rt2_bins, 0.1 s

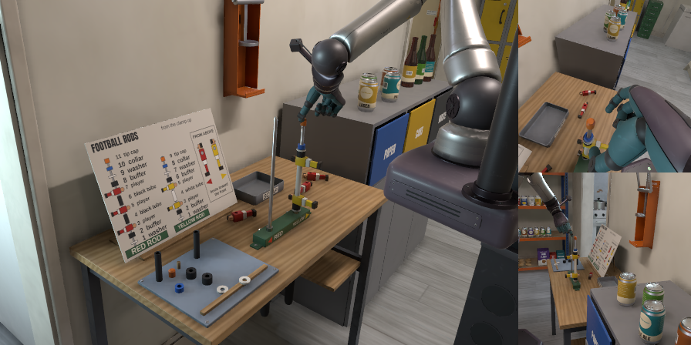R 453 60 315, 44 9 -90, 19 -98 0, 39, tips 16 9 118, 15 82 118, 6 43 74, -10 40 66, -21 39 59. Base. Camera -320 895 652, 69 -60 -41, -64 -77 4

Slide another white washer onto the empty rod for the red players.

0 121 141 118 129 128 125 188 128 131 128 128 125 128 128 128 128 128 128 128 128 128 128 128 128 128
